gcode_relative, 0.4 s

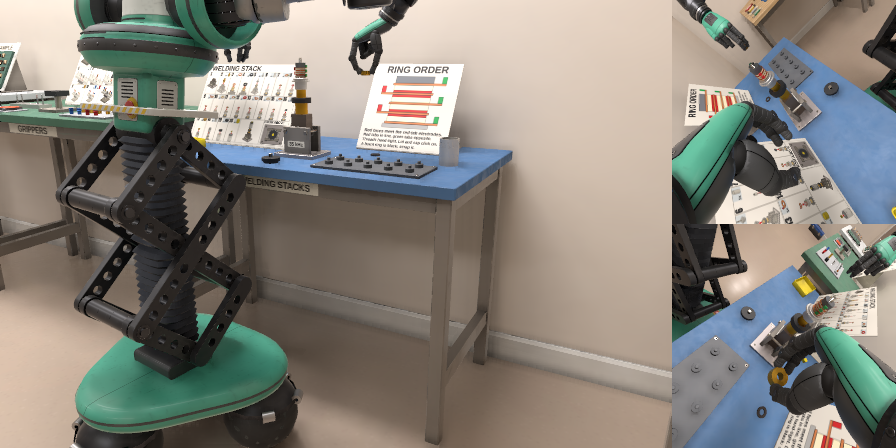R 495 -264 1007, 1 0 -100, -32 95 -1, 19, tips 15 31 124, 24 65 125, 7 64 125, -10 43 56, -22 42 51. L 455 216 1040, 0 0 -100, 0 100 0, 36, tips 15 -21 124, 24 -73 126, 6 -72 125, -10 -40 66, -21 -39 60. Base. Camera -790 -1147 1049, 76 58 -30, 61 -79 -1

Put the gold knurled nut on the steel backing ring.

T1 G91 G1 X-21.8 Y105.6 Z42.7 A0.0 B0.0 C24.4 S4.1
T2 G91 G1 X0.0 Y0.0 Z0.0 A0.0 B0.0 C0.0 S36.0
